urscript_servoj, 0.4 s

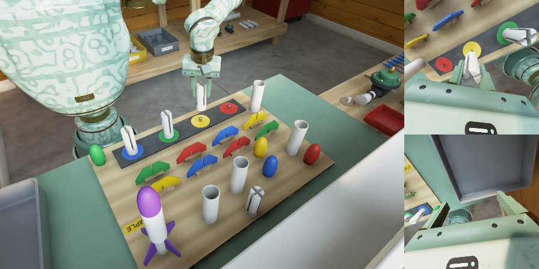R joints 115 51 -101 106 -114 108 -161, 478 -254 249, 0 0 -100, 0 -100 0, 110. L joints 92 87 -95 137 113 -100 51, 320 347 150, -1 0 -100, -51 -86 0, 33. Torso joints 306. Base. Camera 909 68 620, -63 30 -71, 43 90 1
servoj([1.9992, 0.8971, -1.7706, 1.8473, -1.9953, 1.8774, -2.8112]) # right
rq_move(0) # right
servoj([1.6084, 1.5115, -1.6523, 2.3955, 1.9665, -1.7445, 0.8942]) # left
rq_move(178) # left
set_torso([0.306])
set_base([0.000, 0.000, 0.0000])

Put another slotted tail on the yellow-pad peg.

servoj([1.5544, 1.5010, -1.6805, 2.3848, 1.8732, -1.6747, 0.8722]) # left
rq_move(201) # left
set_base([0.000, 0.000, 0.0001])
